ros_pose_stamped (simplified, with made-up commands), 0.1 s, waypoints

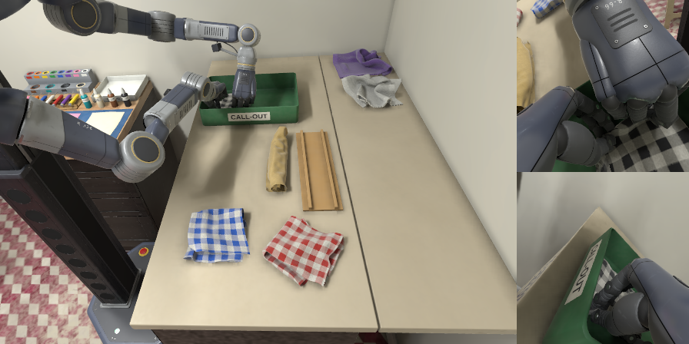R 377 323 31, 14 23 -96, -2 97 23, 0, tips 14 37 126, 24 48 125, 9 51 127, -11 43 56, -22 42 51. L 453 323 30, -17 21 -96, 5 98 21, 0, tips 18 -40 123, 24 -56 126, 6 -54 124, -10 -43 56, -22 -42 51. Base. Camera 602 -631 641, -8 71 -70, 100 4 -7
right_pose: {position: {x: 0.3769, y: 0.3226, z: 0.0308}, orientation: {x: -0.003, y: 0.991, z: 0.115, w: 0.069}}
right_gripper: {position: 0.0000}
right_thumb: {thumb_x: 0.0143, thumb_y: 0.0367, thumb_z: 0.1256}
right_index: {index_x: 0.0244, index_y: 0.0479, index_z: 0.1249}
right_middle: {middle_x: 0.0085, middle_y: 0.0508, middle_z: 0.1269}
right_ring: {ring_x: -0.0105, ring_y: 0.0431, ring_z: 0.0556}
right_little: {little_x: -0.0220, little_y: 0.0418, little_z: 0.0509}
left_pose: {position: {x: 0.4528, y: 0.3232, z: 0.0302}, orientation: {x: -0.015, y: -0.990, z: -0.106, w: 0.088}}
left_gripper: {position: 0.0000}
left_thumb: {thumb_x: 0.0183, thumb_y: -0.0402, thumb_z: 0.1234}
left_index: {index_x: 0.0244, index_y: -0.0560, index_z: 0.1257}
left_middle: {middle_x: 0.0062, middle_y: -0.0544, middle_z: 0.1243}
left_ring: {ring_x: -0.0101, ring_y: -0.0430, ring_z: 0.0557}
left_little: {little_x: -0.0220, little_y: -0.0417, little_z: 0.0507}
base: {forward: 0.0000, left: 0.0000, turn_left: 0.000}

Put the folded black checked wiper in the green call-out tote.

right_pose: {position: {x: 0.3767, y: 0.3227, z: 0.0302}, orientation: {x: -0.003, y: 0.991, z: 0.114, w: 0.068}}
right_thumb: {thumb_x: 0.0157, thumb_y: 0.0387, thumb_z: 0.1231}
right_index: {index_x: 0.0239, index_y: 0.0564, index_z: 0.1254}
right_middle: {middle_x: 0.0069, middle_y: 0.0569, middle_z: 0.1249}
right_ring: {ring_x: -0.0105, ring_y: 0.0421, ring_z: 0.0607}
right_little: {little_x: -0.0216, little_y: 0.0413, little_z: 0.0534}
left_pose: {position: {x: 0.4537, y: 0.3229, z: 0.0311}, orientation: {x: -0.014, y: -0.990, z: -0.106, w: 0.088}}
left_thumb: {thumb_x: 0.0158, thumb_y: -0.0367, thumb_z: 0.1229}
left_index: {index_x: 0.0234, index_y: -0.0590, index_z: 0.1247}
left_middle: {middle_x: 0.0062, middle_y: -0.0599, middle_z: 0.1243}
left_ring: {ring_x: -0.0101, ring_y: -0.0415, ring_z: 0.0613}
left_little: {little_x: -0.0215, little_y: -0.0407, little_z: 0.0553}
base: {forward: 0.0000, left: 0.0003, turn_left: 0.000}
